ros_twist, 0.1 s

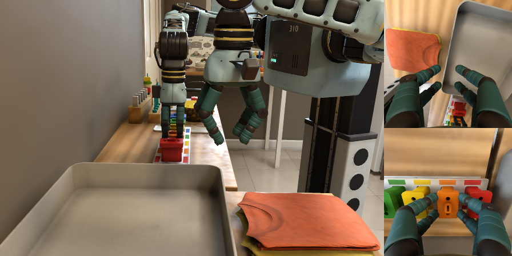R 463 29 97, 1 0 -100, 33 94 1, 33, tips 19 -24 129, 19 25 131, -19 24 130, -19 -25 131. L 467 362 200, 0 0 -100, 99 -16 0, 25, tips 19 21 131, 19 -21 131, -19 -20 131, -19 21 131. Base. Camera 702 835 367, -32 -90 -29, -94 34 1

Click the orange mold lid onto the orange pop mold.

right_twist: {linear: {x: 0.000, y: 0.004, z: 0.014}, angular: {x: 0.00, y: 0.00, z: 0.00}}
right_gripper: {position: 0.019}
right_thumb: {thumb_x: 0.001, thumb_y: -0.093, thumb_z: 0.029}
right_index: {index_x: 0.000, index_y: 0.135, index_z: 0.055}
right_middle: {middle_x: 0.000, middle_y: 0.129, middle_z: 0.054}
right_ring: {ring_x: 0.000, ring_y: -0.144, ring_z: 0.054}
left_twist: {linear: {x: 0.000, y: 0.000, z: 0.000}, angular: {x: 0.00, y: 0.00, z: 0.00}}
left_gripper: {position: 0.025}
left_thumb: {thumb_x: 0.000, thumb_y: 0.000, thumb_z: 0.000}
left_index: {index_x: 0.000, index_y: 0.000, index_z: 0.000}
left_middle: {middle_x: 0.000, middle_y: 0.000, middle_z: 0.000}
left_ring: {ring_x: 0.000, ring_y: 0.000, ring_z: 0.000}
cmd_vel: {linear: {x: 0.000, y: 0.000}, angular: {z: 0.00}}
